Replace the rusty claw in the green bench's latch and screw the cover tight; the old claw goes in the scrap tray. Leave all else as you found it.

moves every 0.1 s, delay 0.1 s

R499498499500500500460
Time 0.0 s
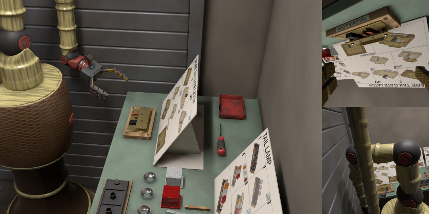C537 R452736600582529450554489583132e393612631

R501496495502503501460
R503493489506506504460
R507489481510511507500
R510485475514516509500
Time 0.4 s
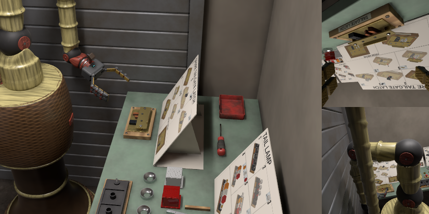C537 R453735597578535447560487579132e394609628

R510484474517519510460
R509484477518520510460
R508485481518520510460
R508487486519519509460
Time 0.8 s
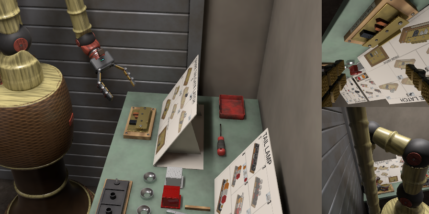C537 R458729586552562441583480552098e396587606

R508489491519519508460
R509490495519519507460
R509491499520518507460
R509492503520518507460
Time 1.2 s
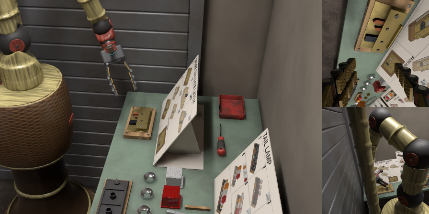C537 R462725584528582451596480522061e396576595

R509493507521518506460
R510495511521517506464
R511496514521517506500
R512497518522517506500
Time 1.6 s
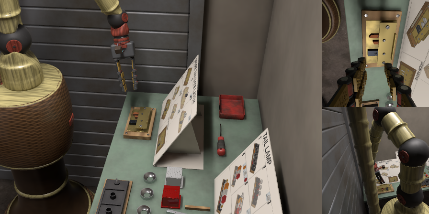C537 R466723588512595470599486495029e399572591

R515502518521515506500
R520510517519513505500
R522518511513509503500
R522523503507504501500
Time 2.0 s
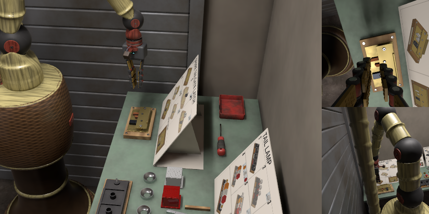C537 R475727596501600498595499470016e412574586

R517523498
R511518497
R505510498500500500500
hold
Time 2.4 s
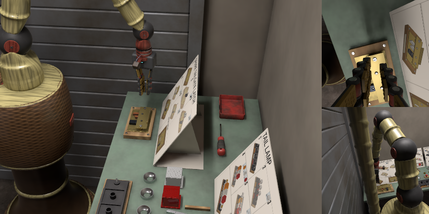C537 R481735595500600500595500470016e420579586

hold
R498499499
hold
hold
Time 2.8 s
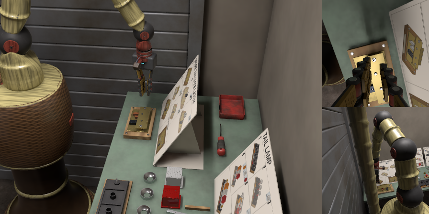C537 R481735595500600500595500469016e421580586

hold
R498498499
hold
hold
R499498499
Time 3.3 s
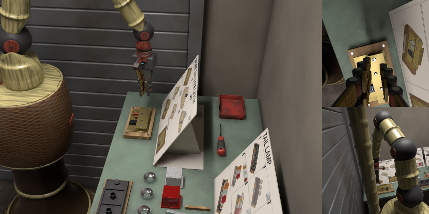C537 R481735595500600500595500470016e421580586

hold
R499498499500502500500
R499500499500509500500
R498502499500517500500
R498505498500527500500
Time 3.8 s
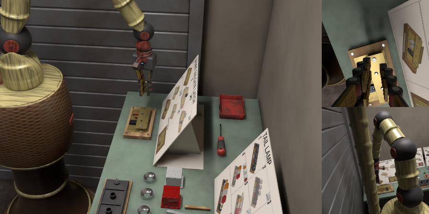C537 R481735595500600500592500461016e421581586

R498506498500535500500
R498506498500538500500
R498506499500538500500
R498506499500538499500
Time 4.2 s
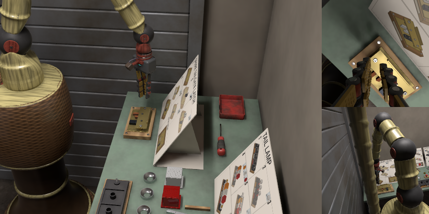C537 R481738595500600500567500426016e422582586

R499506499500539499500
R498505498501539500500
R498506498501538500500
R498506498500538500500
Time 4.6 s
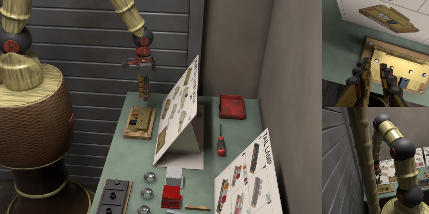C537 R480741595500600500517500401016e424584586

R498507499500538500500
R498506499500539500500
R498506498500539499500
R498506498500538499500
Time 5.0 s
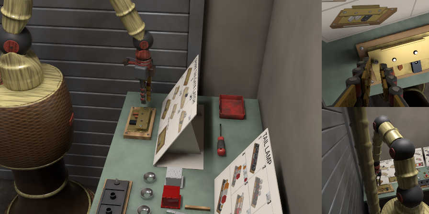C537 R480745594500600500455500411016e426586587

R498506498500536500500
R499504499501530500500
R499502499501521500500
R498501499500511500500
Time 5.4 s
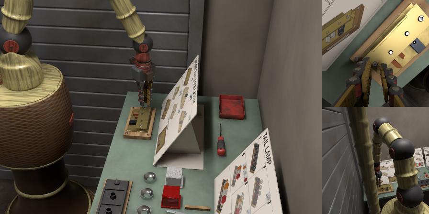C537 R480748594500600500421500439016e428588587

hold
hold
hold
R499499499
R499501499
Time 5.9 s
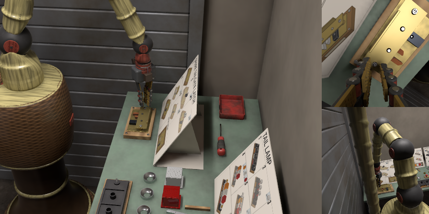C537 R480748594500600500415500447016e428588587

R499503499500500499500
R499503499
R499502499
R500502499
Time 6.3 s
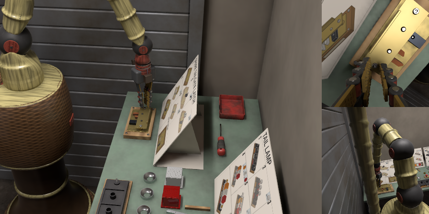C537 R480750594500600500415500447016e429589587

R500502499
R499501499
R499500499
R499500499
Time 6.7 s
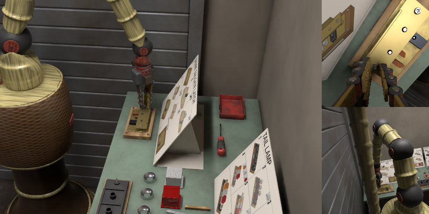C537 R480751594500600500415500447016e430590587

R499501499
R499501499
hold
R500500499
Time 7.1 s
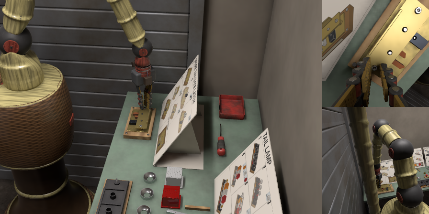C537 R480752594500600500415500447016e430591587

R499501500
R499501500
R499500499
R499500499
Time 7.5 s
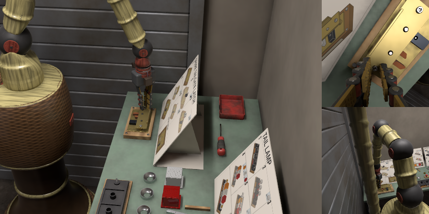C537 R480753594500600500415500447016e431591587

R499501499
R499502499
R499498499
hold
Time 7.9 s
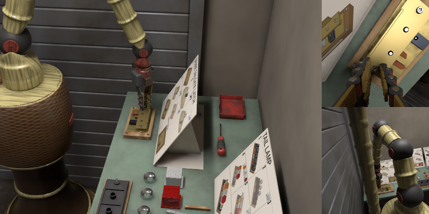C537 R480753594500600500415500447016e431591587

hold
hold
hold
hold
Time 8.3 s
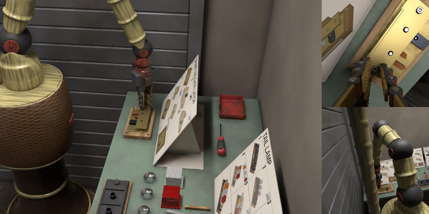C537 R480753594500600500415500447016e431591587

R499499499500500500484
hold
hold
hold
hold
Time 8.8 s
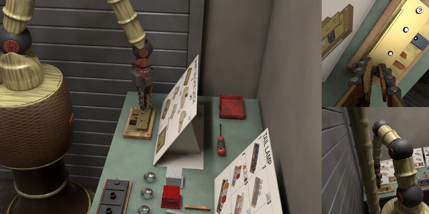C537 R480753594500600500415500447009e431591587

hold
hold
hold
R499498500500491500500
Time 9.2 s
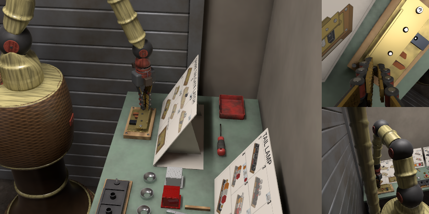C537 R480753594500600500415500447007e431591587

R499498499500470500500
R500498499500451500500
R500498499500444500500
R500498500500443500500
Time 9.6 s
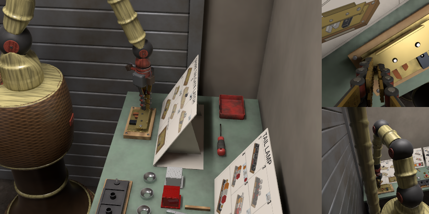C537 R480753593500600500451500413006e431591587

R499498500500443500500
R499498500500443500500
R499498500500443500500
R499498500500443500500
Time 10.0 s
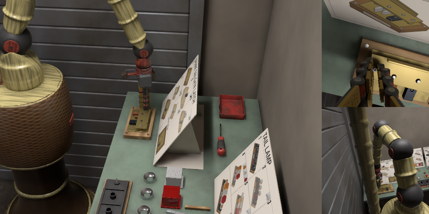C537 R480753594500600500542500409006e431591587

R499498500500443499500
R499498500500443499500
R499498500500443500500
R499498499499443500500
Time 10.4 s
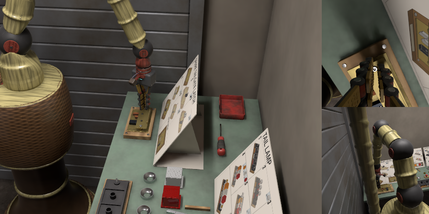C537 R480753594500600500595500470006e431591587

R499498499499443500500
R499498499500443500500
R499498499500443500500
R499498499500443500510
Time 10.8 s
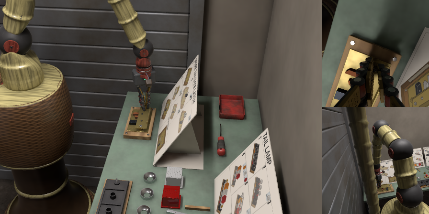C537 R480753594500600500591500541006e431592587

R499498499499443499500
R499497499500452499500
R499496499500473500500
R499495499500500500500
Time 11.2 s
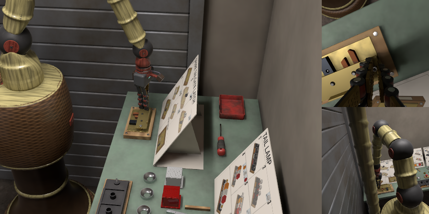C537 R480753594500600500538500593008e431591587

R500496499500529499500
R499498499500549500500
R499499499500556500500
R499499499500557500500
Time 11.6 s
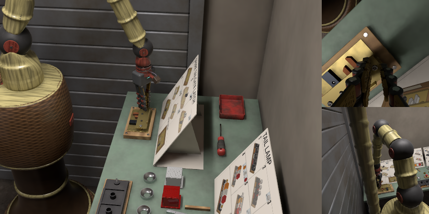C537 R480752594500600500583500556016e430591587

R499498499501557500500
R499498498501557500500
R499498498500557500500
R499499499500557500500
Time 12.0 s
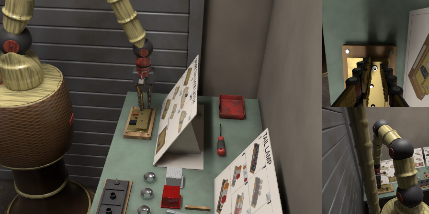C537 R480752594500600500599500486016e430591587

R499499499500557500500
R499499499500557500500
R499499499501557500500
R499499499501557499500
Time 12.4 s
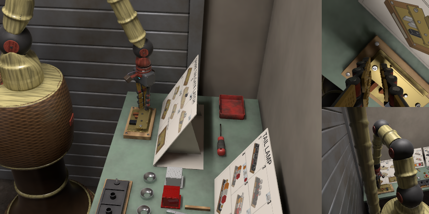C537 R480753594500600500556500417016e430591587

R499499499500557500500
R498499499500557500500
R498499499501557500500
R499499499501557500491
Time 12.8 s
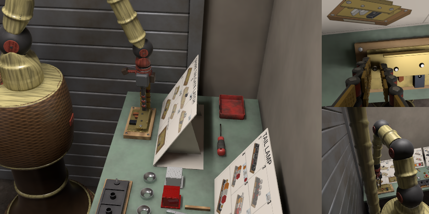C537 R480753594500600500476500403016e430591587

R499499499500557500500
R499499500500548500500
R499498500500527499500
R499498499500500499500
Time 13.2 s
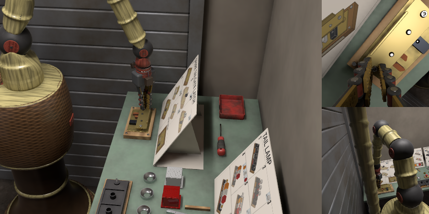C537 R480753594500600500417500445009e430592587

R499498499500471500500
R499498499500451500500
R500498499500443500500
R500498499500443500500
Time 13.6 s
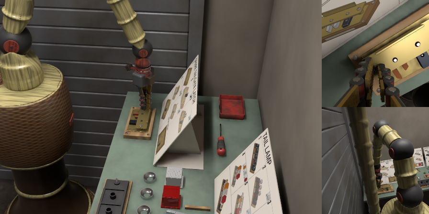C537 R480753594501600500460500408008e430592587

R500498499500443500500
R500498499499443500500
R500498499499443500500
R499498500500443500500
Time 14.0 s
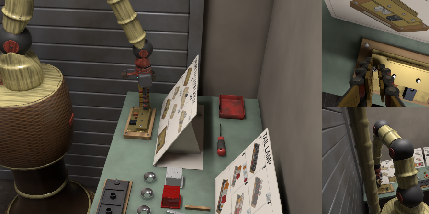C537 R480753594500600500532500405008e430592587

R499498500500443500500
R499498500500443500500
R499498500500443500500
R499498500500443499500
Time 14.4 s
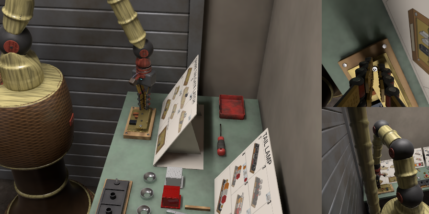C537 R480753594500600500592500460008e430592587

R499498500500443499500
R499498500499443500500
R499498500499443500500
R499498500500443500508
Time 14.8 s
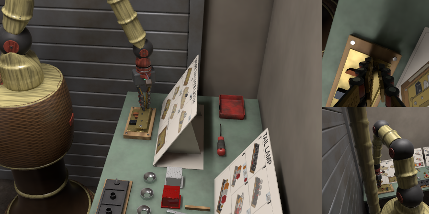C537 R480753594500600500586500551008e430592587

R499497499500443500500
R499497499500452500500
R499496499500473500500
R499495499
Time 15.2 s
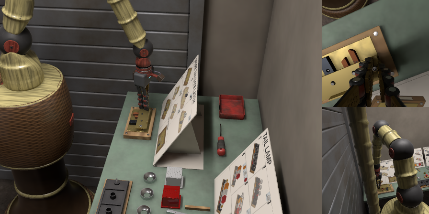C537 R480753594500600500539500592010e430592587

hold
hold
hold
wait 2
R499499499500523499500
